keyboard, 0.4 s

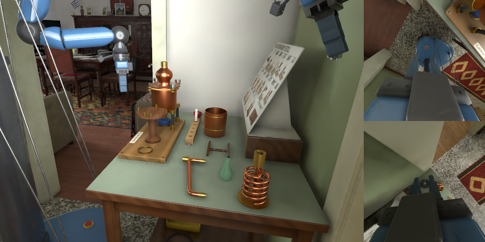R 306 26 490, 35 89 -30, -65 0 -76, 24. L -258 246 1055, 0 100 0, 31 0 -95, 29. Base. Camera 1176, 1 35 94, 100 -2 0

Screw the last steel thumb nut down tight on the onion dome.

R> a39 f8 w42 q13 x24
